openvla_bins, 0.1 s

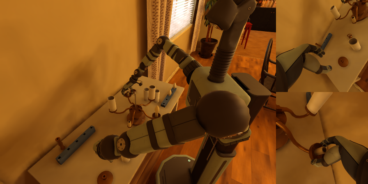R -84 17 1211, 3 82 58, -97 16 -18, 54, tips 13 6 105, 20 73 105, 5 72 105, -8 36 47. L -126 256 585, 4 81 59, 69 41 -60, 42, tips 13 -12 104, 20 -66 106, 5 -67 106, -8 -34 55. Base. Camera 1642, -2 -80 -60

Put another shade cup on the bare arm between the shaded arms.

128 127 127 128 128 128 172 128 128 128 128 128 128 128 128 128 128 128 128 128 128 128 128 128 128 133 128 128 128 128 128 128 128 128 128 128 128 128 128 128 128
